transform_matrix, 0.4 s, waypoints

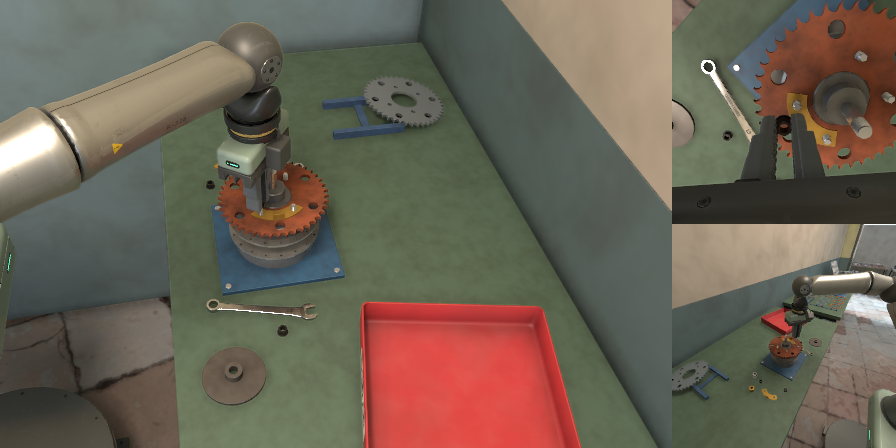R 548 -27 150, 0 0 -100, 57 82 0, 11. Camera 487 -669 777, 18 66 -73, 97 -22 4
matrix: -0.821 0.571 0.002 0.548 0.571 0.821 0.004 -0.027 0.000 0.004 -1.000 0.150; gripper: 0.011

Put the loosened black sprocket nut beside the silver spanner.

matrix: -0.225 0.974 0.004 0.538 0.974 0.225 0.001 -0.062 0.000 0.004 -1.000 0.150; gripper: 0.000
